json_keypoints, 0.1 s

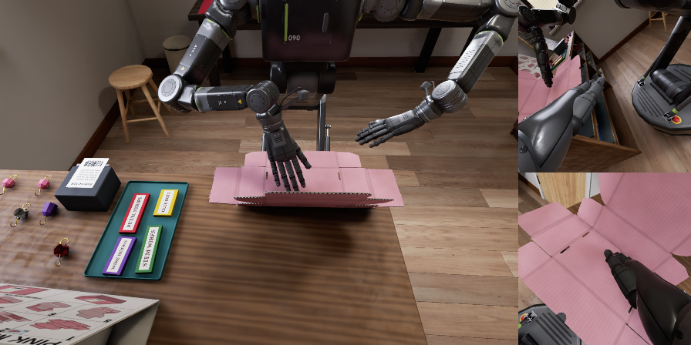R 378 -40 817, -32 20 -93, 93 27 -26, 29, tips 55 104 74, 27 143 97, 4 153 102, -17 145 97, -40 124 84. L 244 280 775, 1 -8 -100, -4 100 -8, 30, tips 56 -104 74, 26 -144 97, 4 -153 102, -17 -145 97, -40 -122 87. Base. Camera 1008 -70 1454, -67 -8 -74, -7 100 -4
{"right": {"points": [415.6, -64.4, 928.4, 354.9, -47.1, 823.4, 400.6, -33.6, 810.8], "thumb": [55.4, 103.9, 74.3], "index": [26.7, 143.5, 97.0], "middle": [4.5, 153.1, 102.0], "ring": [-17.4, 145.3, 97.4], "little": [-39.8, 123.8, 84.4]}, "left": {"points": [242.7, 289.7, 895.0, 242.6, 304.7, 773.3, 244.6, 255.3, 777.4], "thumb": [55.8, -103.8, 74.2], "index": [26.4, -143.8, 96.8], "middle": [4.2, -153.1, 101.9], "ring": [-17.4, -144.9, 97.4], "little": [-39.9, -121.7, 86.9]}, "base": [0.0, 0.0, 0.000]}

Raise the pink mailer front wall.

{"right": {"points": [429.1, -71.4, 936.2, 351.8, -40.9, 846.2, 395.5, -33.2, 824.8], "thumb": [55.5, 103.9, 74.4], "index": [26.7, 143.5, 97.1], "middle": [4.3, 153.1, 102.3], "ring": [-17.3, 145.2, 97.4], "little": [-40.0, 125.0, 83.4]}, "left": {"points": [208.4, 247.6, 873.5, 206.8, 261.6, 751.8, 211.8, 212.5, 756.2], "thumb": [55.6, -104.0, 74.2], "index": [26.5, -143.9, 96.6], "middle": [4.2, -152.6, 102.4], "ring": [-17.3, -144.8, 97.6], "little": [-39.7, -123.2, 84.5]}, "base": [0.0, -0.1, 0.000]}
